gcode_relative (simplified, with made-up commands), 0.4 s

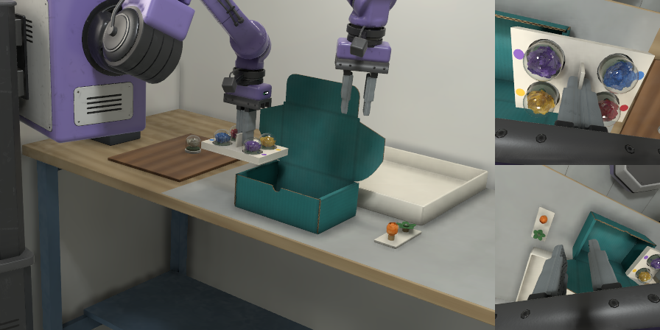R 496 -304 276, 1 7 -100, -74 67 3, 30. L 479 -1 142, -1 0 -100, -24 97 1, 3. Base. Camera -554 -1283 614, 60 74 -31, 78 -62 5

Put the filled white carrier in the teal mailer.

T1 G91 G1 X38.3 Y12.6 Z-8.7 A0.6 B-0.9 C15.4 S29.6
T2 G91 G1 X11.8 Y-81.3 Z-0.4 A0.0 B0.0 C0.0 S0.4
